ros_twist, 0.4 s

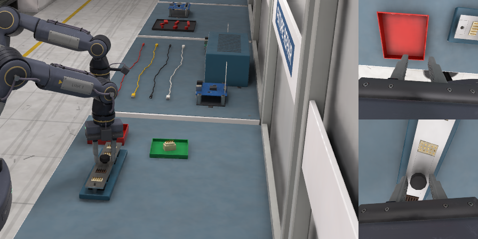R 484 -28 63, 0 0 -100, 99 15 0, 41. L 477 229 128, 0 0 -100, -21 -98 0, 40. Camera 470 -1727 886, 13 92 -38, 99 -13 3

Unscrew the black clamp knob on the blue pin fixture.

right_twist: {linear: {x: -0.001, y: 0.002, z: -0.001}, angular: {x: 0.01, y: 0.00, z: -1.61}}
right_gripper: {position: 0.001}
left_twist: {linear: {x: 0.000, y: 0.000, z: 0.000}, angular: {x: 0.00, y: 0.00, z: 0.00}}
left_gripper: {position: 0.040}
